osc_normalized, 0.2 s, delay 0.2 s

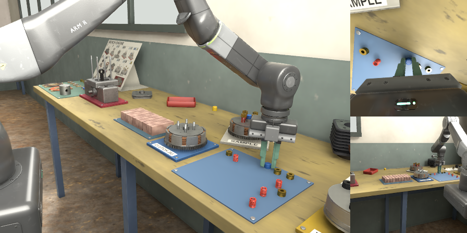R 721 -50 17, 0 0 -100, 70 -71 0, 17. Base. Camera 215 -562 360, 39 87 -31, 91 -41 2

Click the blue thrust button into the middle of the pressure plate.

[-0.113, 0.190, 0.113, 0.001, -0.001, -0.116, 1.00, 0.000, 0.000, 0.000]
